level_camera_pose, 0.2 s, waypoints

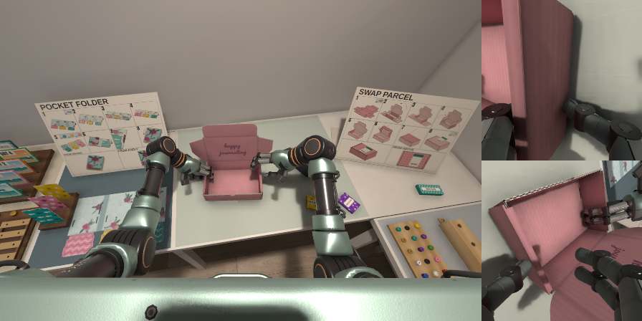R 68 628 384, -65 74 19, -70 -67 22, 48, tips 0 -43 145, 12 23 146, -12 22 146. L -137 729 400, 51 86 1, -86 51 0, 4, tips 0 8 142, 12 -13 145, -12 -13 145. Base. Head 0 56. Camera 1545, 0 83 56, 100 0 0
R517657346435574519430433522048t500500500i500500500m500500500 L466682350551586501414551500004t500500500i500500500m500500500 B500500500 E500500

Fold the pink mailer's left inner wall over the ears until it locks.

R518656343430562535448422535040t500505500i500496500m500495500 L473683349552586501414552500000t500483491i500519491m500521489
